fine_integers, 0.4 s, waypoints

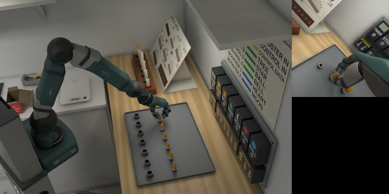R 519 -224 50, 0 0 -100, 88 -47 0, 18, tips 15 30 125, 24 64 125, 6 63 125. Base. Camera -260 -1078 1131, 49 59 -64, 73 -68 -7
51937,-22393,4973,-26868,-16221,12,1832,1543,3029,12459,2427,6383,12538,641,6340,12520,0,0,0

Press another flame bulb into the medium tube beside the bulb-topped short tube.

51946,-22391,3265,-26807,-16460,36,450,1547,3658,12456,2429,5634,12542,641,5588,12523,-55,-5,-4
